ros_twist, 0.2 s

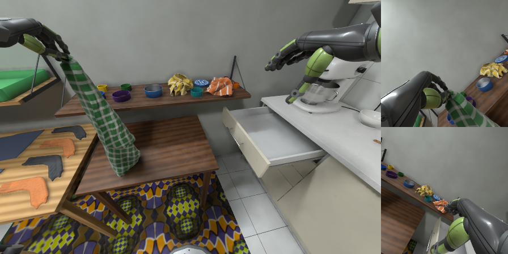R 440 -160 1333, 36 22 -91, 87 28 41, 90, tips 15 -6 124, 21 99 125, 4 99 125, -13 100 122, -28 98 106. L 475 459 1360, 62 8 -78, -78 -3 -62, 0, tips 21 -55 120, 20 -69 125, 4 -43 122, -13 -54 121, -28 -56 109. Base. Head 8 40. Camera 106 13 1446, 76 11 -64, 14 -99 0

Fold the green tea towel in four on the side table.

right_twist: {linear: {x: 0.000, y: 0.000, z: 0.000}, angular: {x: 0.00, y: 0.00, z: 0.00}}
right_gripper: {position: 0.091}
right_thumb: {thumb_x: 0.000, thumb_y: 0.000, thumb_z: 0.000}
right_index: {index_x: 0.000, index_y: 0.000, index_z: 0.000}
right_middle: {middle_x: 0.000, middle_y: 0.000, middle_z: 0.000}
right_ring: {ring_x: 0.000, ring_y: 0.000, ring_z: 0.000}
right_little: {little_x: 0.000, little_y: 0.000, little_z: 0.000}
left_twist: {linear: {x: 0.011, y: 0.028, z: 0.040}, angular: {x: 0.07, y: -0.17, z: 0.11}}
left_gripper: {position: 0.000}
left_thumb: {thumb_x: 0.000, thumb_y: 0.000, thumb_z: 0.000}
left_index: {index_x: 0.000, index_y: 0.000, index_z: 0.000}
left_middle: {middle_x: 0.000, middle_y: 0.000, middle_z: 0.000}
left_ring: {ring_x: 0.000, ring_y: 0.000, ring_z: 0.000}
left_little: {little_x: 0.000, little_y: 0.000, little_z: 0.000}
cmd_vel: {linear: {x: 0.000, y: 0.000}, angular: {z: 0.00}}
head: {pan: 0.00, tilt: 0.00}
